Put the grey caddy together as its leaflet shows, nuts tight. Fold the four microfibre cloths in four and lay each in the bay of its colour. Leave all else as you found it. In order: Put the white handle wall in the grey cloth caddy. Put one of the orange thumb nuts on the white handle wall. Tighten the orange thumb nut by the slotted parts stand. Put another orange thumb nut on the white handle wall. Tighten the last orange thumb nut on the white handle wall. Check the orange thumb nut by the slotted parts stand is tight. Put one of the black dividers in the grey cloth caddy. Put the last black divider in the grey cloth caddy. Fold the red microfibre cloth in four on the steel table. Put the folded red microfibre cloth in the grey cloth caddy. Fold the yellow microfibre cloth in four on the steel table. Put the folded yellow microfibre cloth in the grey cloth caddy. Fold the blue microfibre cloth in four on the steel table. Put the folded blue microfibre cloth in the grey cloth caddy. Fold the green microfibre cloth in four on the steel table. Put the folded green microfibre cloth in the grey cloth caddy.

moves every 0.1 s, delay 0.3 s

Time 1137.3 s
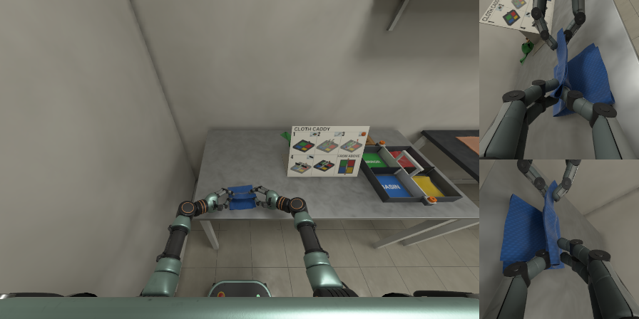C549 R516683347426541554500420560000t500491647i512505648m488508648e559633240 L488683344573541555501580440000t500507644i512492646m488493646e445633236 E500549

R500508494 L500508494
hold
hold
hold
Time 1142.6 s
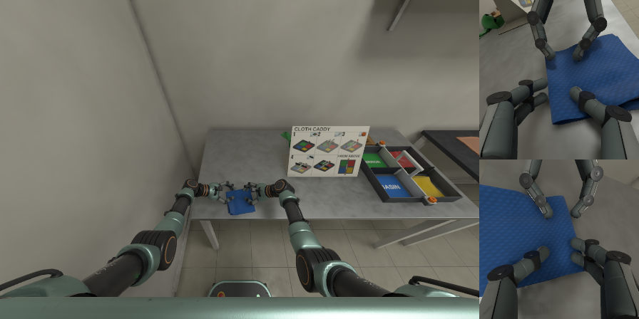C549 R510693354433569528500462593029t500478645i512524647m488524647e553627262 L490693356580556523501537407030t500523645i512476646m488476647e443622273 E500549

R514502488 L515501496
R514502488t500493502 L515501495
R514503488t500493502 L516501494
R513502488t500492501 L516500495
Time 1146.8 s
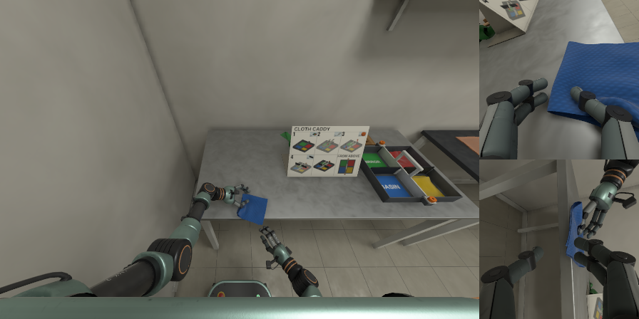C549 R528699306447527580499405531042t500469646i512529647m488529647e559627202 L509693351579556523501537407031t500524645i512476646m488476647e453624267 E500549

hold
hold
R500500508
R501501517
R501501523501500501500 Lt500505501
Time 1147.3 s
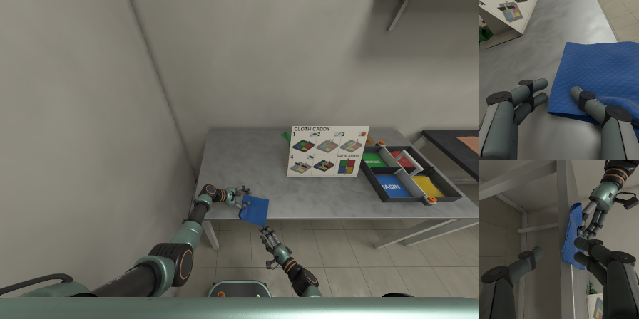C549 R528699306447527580499405532042t500469646i512529647m488529647e559627203 L510693350580556523501537407031t500524645i512476646m488476647e454625266 E500549

R501502522
R500502521
R499501520
R493499518
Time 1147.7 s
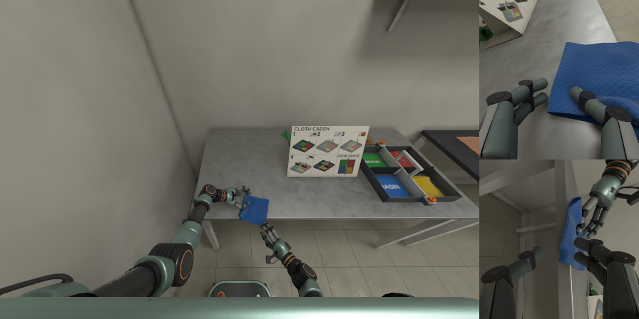C549 R528700313446526580500405531042t500469646i512529647m488529647e559630210 L510693350580556523501537407031t500525645i512476646m488476647e454625266 E500549

R488497515
R490493509
R497490503
R500488499
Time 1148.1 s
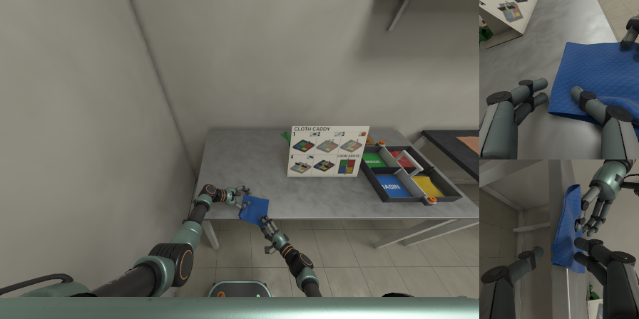C549 R527700320446526580500405531042t500469646i512529647m488529647e559631215 L510693350579556523501537407032t500525645i512476646m488476647e454625266 E500549

R500488498
R500491499
hold
hold
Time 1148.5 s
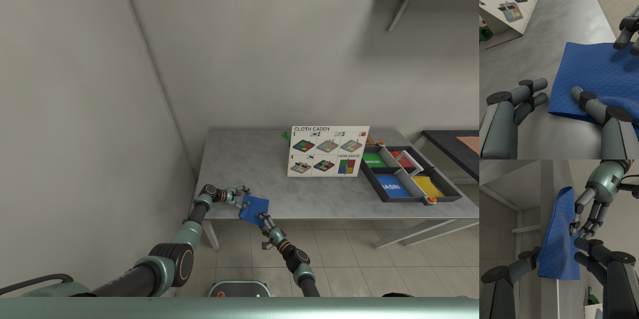C549 R525697322446526580499405531042t500469646i512529647m488529647e557631214 L510693350580556523501537407032t500525645i512476646m488476647e454625265 E500549

hold
R500500500t500502500i500498500m500498500
R499501499t500507499i500495499m500495499
R499501499t500505500i500495500m500495500
Rt500502500i500498500m500498500
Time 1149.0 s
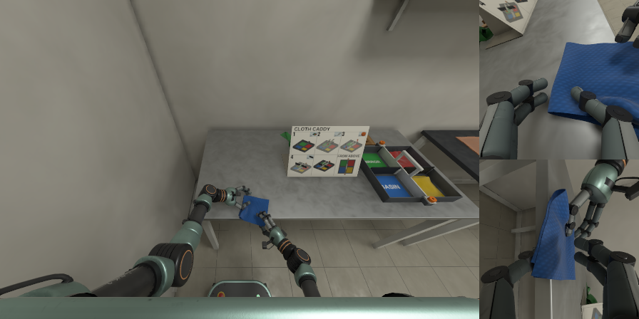C549 R525695322446526580500405531042t500469646i512529647m488529647e557631213 L510693350580556523501537407032t500525645i512476646m488476647e454625266 E500549

R500500500t500507498i500495499m500494499
R500501500t500505500i500495500m500495500
hold
R500501499t500503501i500497501m500496501
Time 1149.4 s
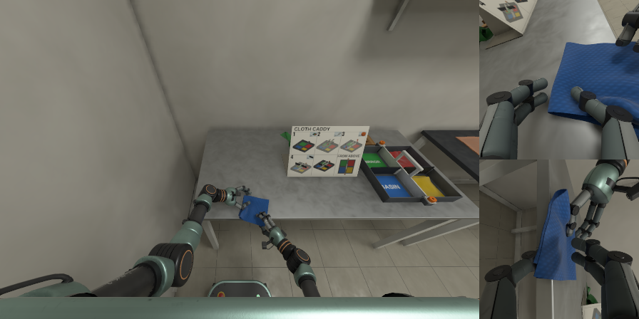C549 R524695322446526580500405531033t500474645i512525646m488525647e557631213 L510693350580556523501537407032t500525645i512476646m488476647e454625266 E500549

Rt500503500i500496500m500496500
Rt500503499i500497499m500497499
R500500500t500508497i500493498m500493498
Rt500514495i500490497m500490497
